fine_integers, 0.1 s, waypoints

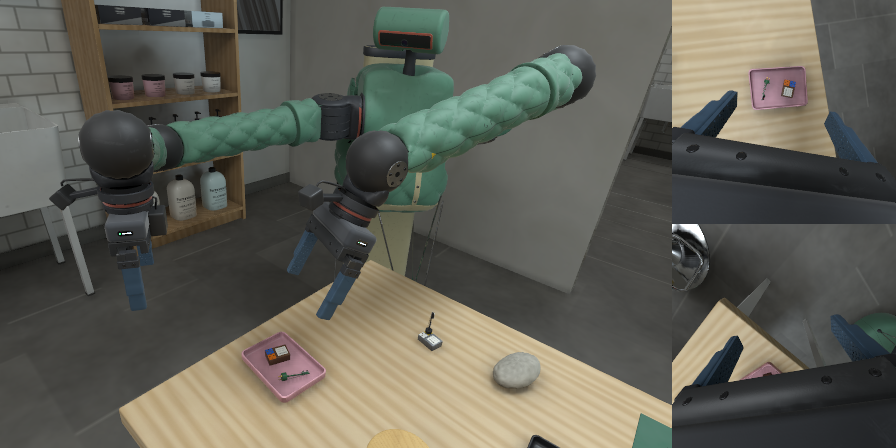R 868 -567 129, 0 0 -100, -97 -24 0, 110. L 901 -309 142, 17 -42 -89, -93 -38 0, 110. Camera 1410 -323 499, -89 8 -44, 6 100 6
86767,-56691,12859,-24724,19380,39,11000,90070,-30947,14181,23430,-15748,5635,10961

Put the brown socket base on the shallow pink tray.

done
